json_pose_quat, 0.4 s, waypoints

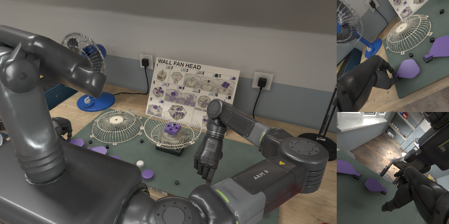R 370 -207 90, -5 0 -100, -100 2 5, 67, tips 15 -8 124, 16 104 124, 6 44 74, -10 40 66, -22 39 60. L 366 417 48, 5 0 -100, -100 0 -5, 0, tips 15 -38 124, 16 -58 125, 6 -44 67, -10 -41 60, -21 -40 54. Base. Camera -187 -304 714, 76 34 -55, 40 -92 -1
{"right": {"position": [0.370, -0.207, 0.090], "rotation": [0.020, 0.702, -0.712, -0.018], "gripper": 0.067, "thumb": [0.015, -0.008, 0.124], "index": [0.016, 0.104, 0.124], "middle": [0.006, 0.044, 0.074], "ring": [-0.010, 0.040, 0.066], "little": [-0.022, 0.039, 0.060]}, "left": {"position": [0.366, 0.417, 0.048], "rotation": [0.017, -0.706, 0.707, -0.020], "gripper": 0.000, "thumb": [0.015, -0.038, 0.124], "index": [0.016, -0.058, 0.125], "middle": [0.006, -0.044, 0.067], "ring": [-0.010, -0.041, 0.060], "little": [-0.021, -0.040, 0.054]}, "base": [0.000, 0.000, 0.000]}

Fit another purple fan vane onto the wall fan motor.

{"right": {"position": [0.369, -0.206, 0.088], "rotation": [0.021, 0.704, -0.709, -0.017], "gripper": 0.036, "thumb": [0.015, 0.015, 0.124], "index": [0.015, 0.082, 0.125], "middle": [0.006, 0.043, 0.075], "ring": [-0.010, 0.041, 0.066], "little": [-0.021, 0.039, 0.060]}, "left": {"position": [0.380, 0.377, 0.090], "rotation": [0.018, -0.665, 0.747, -0.012], "thumb": [0.016, -0.052, 0.119], "index": [0.018, -0.043, 0.120], "middle": [0.006, -0.044, 0.063], "ring": [-0.010, -0.042, 0.058], "little": [-0.021, -0.041, 0.052]}}
